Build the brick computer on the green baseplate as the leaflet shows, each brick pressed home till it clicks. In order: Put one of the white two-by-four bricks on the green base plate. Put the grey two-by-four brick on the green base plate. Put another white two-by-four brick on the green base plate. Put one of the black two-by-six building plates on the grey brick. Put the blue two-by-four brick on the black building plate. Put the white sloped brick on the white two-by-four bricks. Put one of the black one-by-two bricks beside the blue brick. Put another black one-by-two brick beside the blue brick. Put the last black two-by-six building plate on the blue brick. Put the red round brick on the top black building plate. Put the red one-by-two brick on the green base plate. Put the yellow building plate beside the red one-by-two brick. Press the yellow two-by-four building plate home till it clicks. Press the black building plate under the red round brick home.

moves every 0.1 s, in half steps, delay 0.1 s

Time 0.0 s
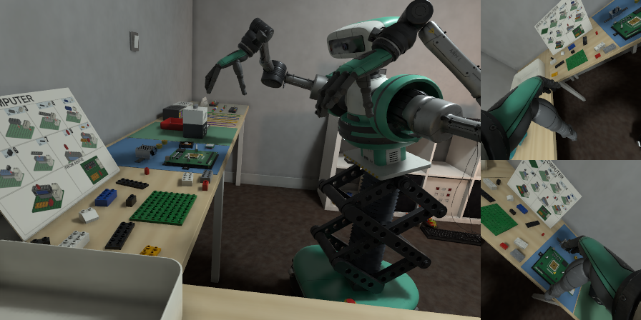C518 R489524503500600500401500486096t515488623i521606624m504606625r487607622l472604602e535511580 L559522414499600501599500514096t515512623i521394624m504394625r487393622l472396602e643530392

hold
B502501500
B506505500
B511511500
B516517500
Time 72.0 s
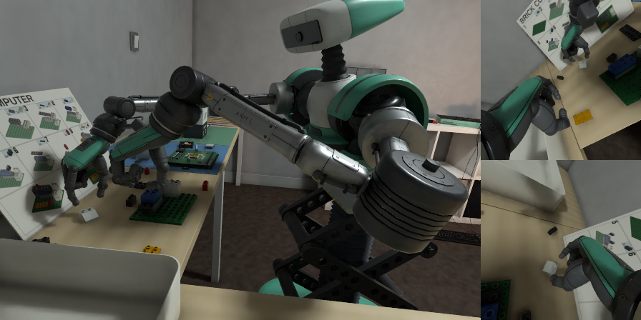C518 R416580405500600500440500420026t515519624i515575626m506543574r490541566l479539559e488531486 L458559371500600500600500491011t517472607i518434608m506457574r490460566l479461559e552536329

R502538501e502516497
R502532501e502516497
R500514500e501506498
hold
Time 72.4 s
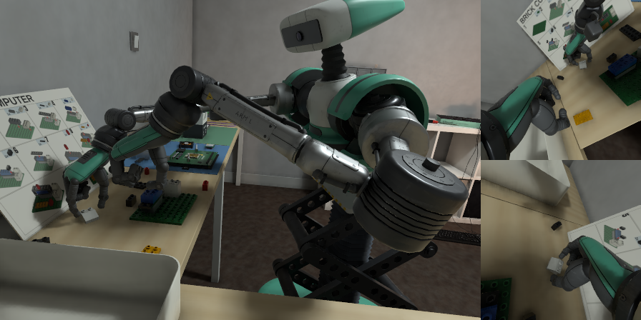C518 R416587405500600500440500420025t515519624i515575626m506543574r490540566l479539559e488533485 L458559371500600500600500491011t517472607i518434608m506457574r490460566l479461559e553536329

hold
hold
Rt500503500i500497500
Rt500505500i500494500
hold
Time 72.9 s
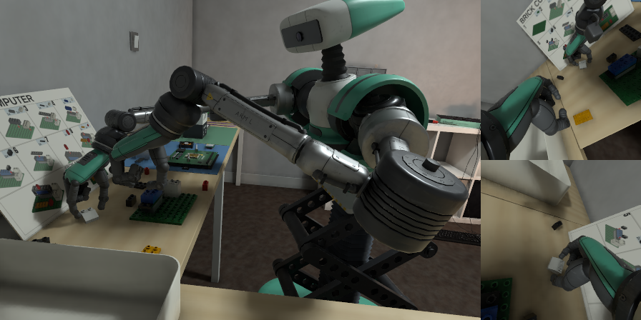C518 R416588405500600500440500420023t516520624i515574626m506543574r490540566l479539559e488534485 L458559371500600500600500491011t517472607i518434608m506457574r490460566l479461559e552536329

Rt500504500i500494500
Rt500504500i500494500
Ri500494500
Rt500506499i501492498
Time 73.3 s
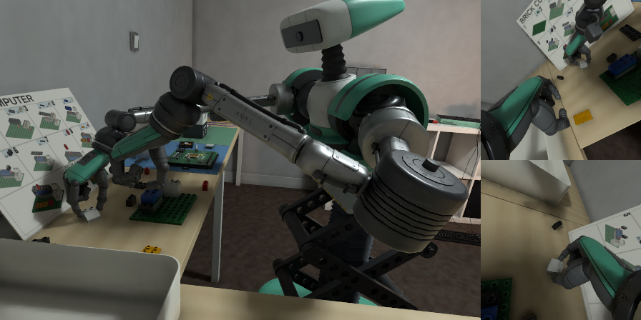C518 R416588405500600500440500420017t516524625i515568626m506543574r490540566l479539559e488534485 L458559371500600500600500491011t517472607i518434608m506457574r490460566l479461559e552536329

Rt501521494i503479493m500500497r500500498l500500498
Rt503535486i505467484r500500497
Rt504538483i506465482m500500497r500500497l500500497
R500496500t504539483i506463482m500500497r500500497
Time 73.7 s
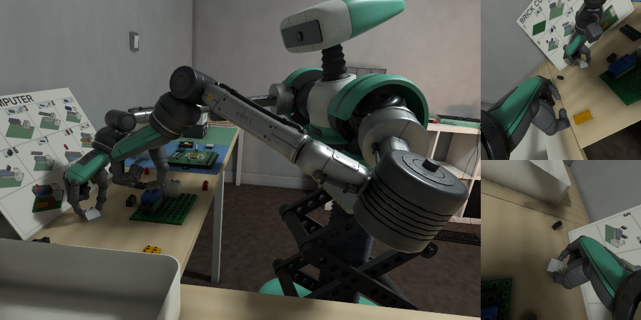C518 R416587405500600500440500420014t515526624i517565625m506544572r490540564l479539558e488534485 L458559371500600500600500491011t517472607i518434608m506457574r490460566l479461559e552536329

R501478503500496500500i505464482m500500497r500500497l501501498
R505456507500492500500t505537484i506465483m500500497r500500497l501501498
R519438520498486499500t507538483i506470485m500500497r500500497l501501498
R535430536498480499500m500500497r500500497l500500498
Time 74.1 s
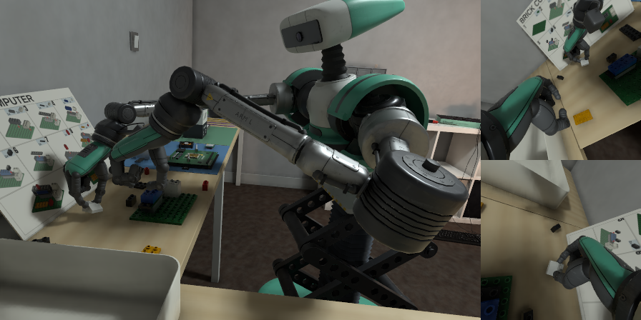C518 R417581406500600500443500418009t513528624i516559624m506544568r490540561l479540555e487532487 L458559371500600501600500491011t517472607i518434608m506457574r490460566l479461559e552536329

R552442555500476500500
R562460565501472498500t508539482i506472486m500500497r500501498l500500498e493490606
R568480571501468498500e501498604
R570492572499468497500e508508599
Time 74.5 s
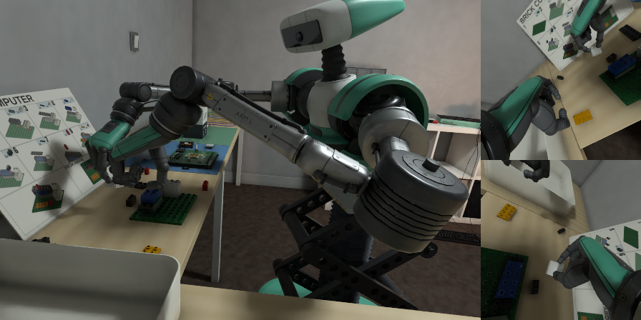C518 R428571418499600500459500409008t513528624i516559624m506544565r491540558l479540553e484529506 L458559371500600501600500491011t517472607i518434608m506457574r490460566l479461559e552536329

R571496573499468497500t508539482m500501498r499501499l500501499e516512594
R570500574501470498500
R566500570501474498500
R561506562500478496500r500501499
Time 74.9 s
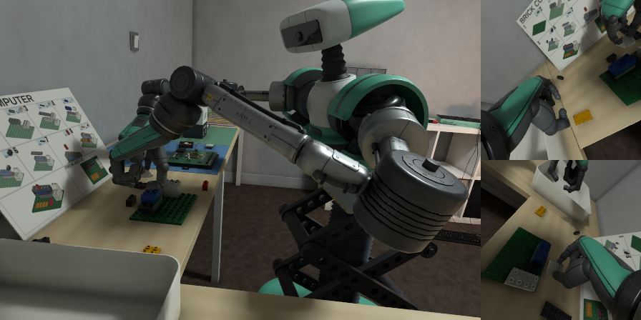C518 R442570433499600500480500402009t514528624i516559624m506545563r490541557l478541551e487531527 L458559371500600501600500491011t517472607i518434608m506457574r490460566l479461559e552536329

R544514544500484496500
R526522526501490498500
R512518511
Rt509539481i506472486r500501499
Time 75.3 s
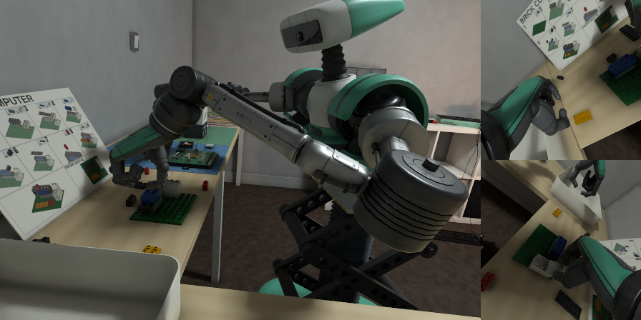C518 R450573442500600500490500400009t514528624i516559624m506545562r490542556l478541551e491533538 L458559371500600500600500491011t517472607i518434608m506457574r490460566l479461559e552536329

hold
hold
R500498496511508501500
R498500492520514505500
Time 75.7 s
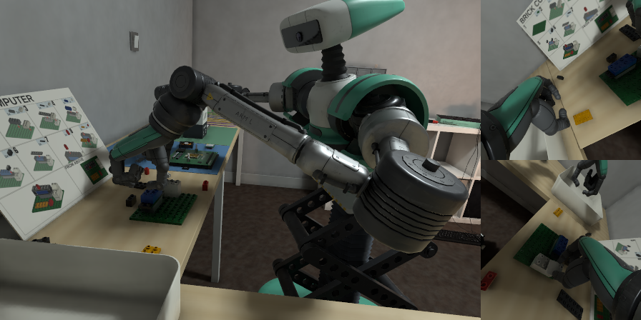C518 R450574442500600501490501401009t515528624i516559624m506545562r490543556l478541551e491534538 L458559371500600500600500491011t517472607i518434608m506457574r490460566l479461559e552536329

R498500487526518508500
R498502487527518506500e484466463
R498502487527518506500
R497504489524516507500
